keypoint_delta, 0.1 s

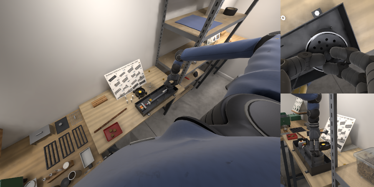R 321 787 648, 5 100 2, 99 -5 13, 0, tips 0 -14 159, 15 14 161, -15 2 156. Base. Head -24 55. Camera 1731, 0 82 57, 100 0 0

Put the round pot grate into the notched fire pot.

R500505500t500507495i500488493m500501500 B500500500
